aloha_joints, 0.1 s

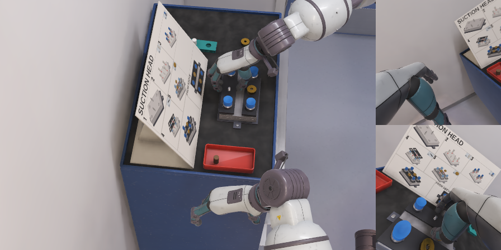R joints 7 108 42 119 81 -64 48, 692 -384 1015, 3 -1 -100, 100 -3 3, 41, tips 22 29 153, 34 90 154, 9 90 154. L joints 146 46 -74 116 80 -97 67, 682 124 1140, 0 0 -100, -100 0 0, 119, tips 22 14 152, 30 -130 154, 6 -130 154. Torso joints 269. Base. Camera 709 729 2489, 6 -54 -84, -100 -8 -2
[2.540, 0.811, -1.299, 2.021, 1.392, -1.699, 1.169, 1.00, 0.022, 0.014, 0.152, 0.030, -0.130, 0.154, 0.006, -0.130, 0.154, 0.119, 1.890, 0.730, 2.081, 1.407, -1.116, 0.846, 0.34, 0.022, 0.029, 0.153, 0.034, 0.090, 0.154, 0.009, 0.090, 0.154, 0.269, 0.000, 0.000, 0.000]

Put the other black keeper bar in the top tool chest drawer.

[2.541, 0.812, -1.299, 2.021, 1.393, -1.699, 1.169, 1.00, 0.022, 0.014, 0.152, 0.030, -0.130, 0.154, 0.006, -0.130, 0.154, 0.129, 1.894, 0.734, 2.076, 1.421, -1.125, 0.839, 0.22, 0.023, 0.046, 0.148, 0.033, 0.081, 0.153, 0.009, 0.081, 0.152, 0.269, 0.000, 0.000, 0.000]
